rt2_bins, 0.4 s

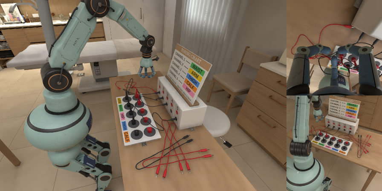R 463 190 127, -2 4 -100, -18 -98 -3, 21, tips 0 -19 133, 16 9 133, -16 9 132. Base. Camera 232 -704 612, 18 80 -57, 97 -24 -2

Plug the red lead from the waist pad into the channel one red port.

0 167 141 77 119 127 131 216 128 128 128 128 128 128 128 128 128 128 128 128
